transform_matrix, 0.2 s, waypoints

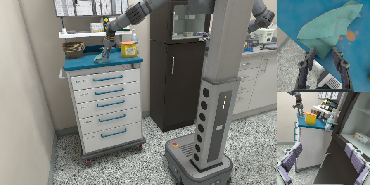R 416 -211 1117, 43 90 -7, 88 -40 26, 106. L 447 595 1014, 24 24 -94, 69 -72 -1, 44. Camera -858 805 1297, 86 -31 -41, -35 -94 -3
right matrix: -0.208 0.877 0.434 0.416 0.175 -0.403 0.898 -0.211 0.962 0.263 -0.070 1.117; gripper: 0.106
left matrix: 0.677 0.695 0.243 0.447 0.651 -0.719 0.242 0.595 0.342 -0.006 -0.940 1.014; gripper: 0.044

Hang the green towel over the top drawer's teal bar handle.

right matrix: -0.208 0.877 0.433 0.416 0.175 -0.402 0.899 -0.211 0.962 0.263 -0.070 1.117
left matrix: 0.670 0.702 0.240 0.448 0.659 -0.712 0.243 0.596 0.342 -0.005 -0.940 0.999
